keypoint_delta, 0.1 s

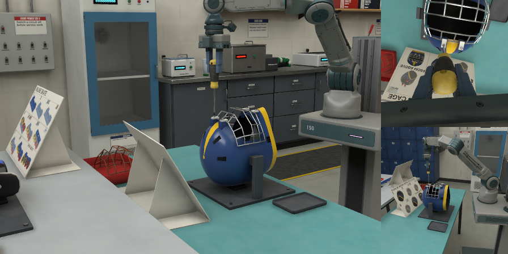R 82 134 1534, 0 100 0, 70 0 -71, 31. Base. Camera 1331, 0 22 98, 100 1 0

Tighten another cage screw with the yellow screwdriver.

R499501499519500500485500499
